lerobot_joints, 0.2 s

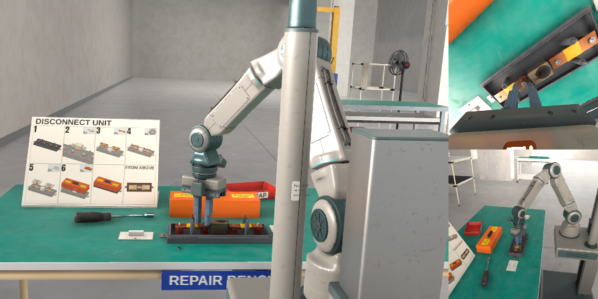R joints -12 25 28 114 -16 44 -100, 432 256 901, 0 1 -100, -52 -86 -1, 18. Torso joints 469. Base. Camera -860 358 1339, 98 -12 -18, -11 -99 4
{"j1.pos": -11.5, "j2.pos": 25.4, "j3.pos": 27.9, "j4.pos": 113.9, "j5.pos": -16.4, "j6.pos": 44.3, "j7.pos": -100.0, "grip.pos": 17, "t1.pos": 469.0, "forward.pos": 0.0, "left.pos": 0.0, "turn_left.pos": 0.0}

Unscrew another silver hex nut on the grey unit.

{"j1.pos": -13.9, "j2.pos": 25.2, "j3.pos": 25.1, "j4.pos": 113.6, "j5.pos": -14.6, "j6.pos": 44.6, "j7.pos": -89.9, "grip.pos": 22, "t1.pos": 469.0, "forward.pos": 0.1, "left.pos": 0.0, "turn_left.pos": 0.0}
